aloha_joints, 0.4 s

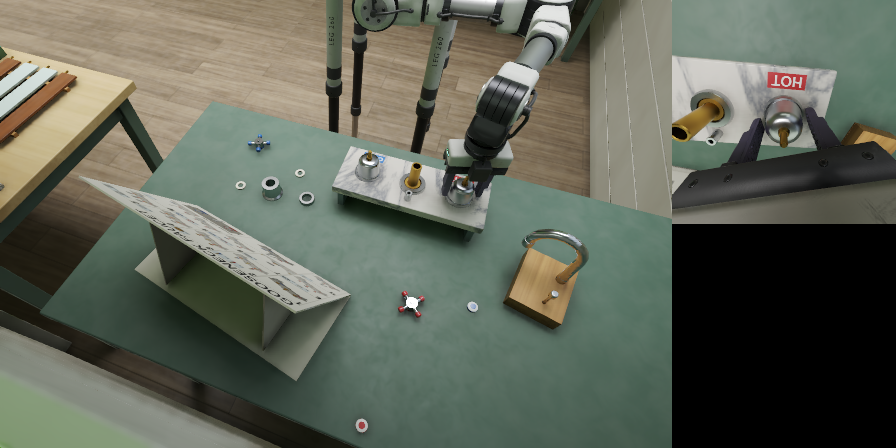R joints -98 93 84 113 85 94 147, 584 301 102, 1 0 -100, -30 95 0, 59. Torso joints 591. Base. Camera 1125 220 719, -51 -19 -84, -34 94 0
[-1.708, 1.626, 1.465, 1.965, 1.480, 1.637, 2.569, 0.54, 0.591, 0.000, 0.000, 0.000]

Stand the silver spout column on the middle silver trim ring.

[-1.687, 1.704, 1.360, 1.957, 1.368, 1.703, 2.525, 0.54, 0.591, 0.000, 0.000, 0.000]
